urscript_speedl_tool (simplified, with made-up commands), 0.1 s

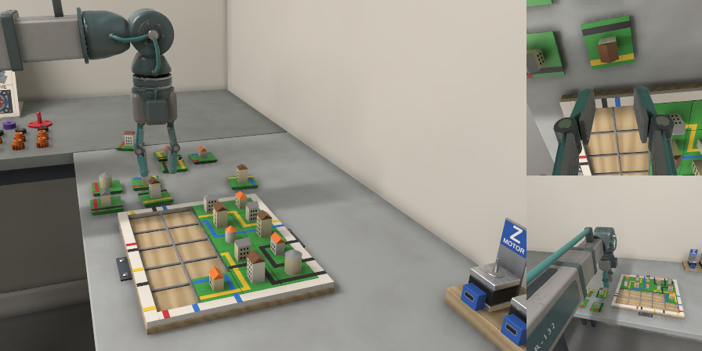R -179 320 823, 0 100 0, 95 0 31, 36. Base. Camera 404, 1 38 93, 100 -2 0

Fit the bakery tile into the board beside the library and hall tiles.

speedl(in_tool([0.023, 0.002, 0.035, 0.00, -0.04, -0.13]), a=5)
rq_move(158)
set_base([0.000, 0.000, 0.00])
